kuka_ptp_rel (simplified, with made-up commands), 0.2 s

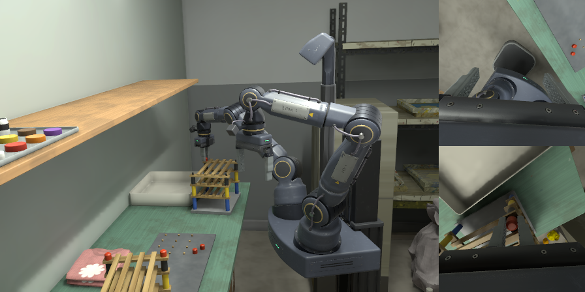R joints 34 38 -44 50 18 81 -22, 353 -688 206, 0 0 -100, -71 -70 0, 18. L joints -54 -12 -27 95 -23 104 54, 297 242 409, 0 0 -100, 50 -87 0, 110. Torso joints 565. Base. Camera 556 1429 793, -13 -96 -24, -99 14 -4

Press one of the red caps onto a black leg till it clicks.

R: PTP_REL {A1 -0.03, A2 -0.09, A3 0.00, A4 -0.02, A5 -0.05, A6 0.10, A7 0.02}
R: GRIP(33.5)
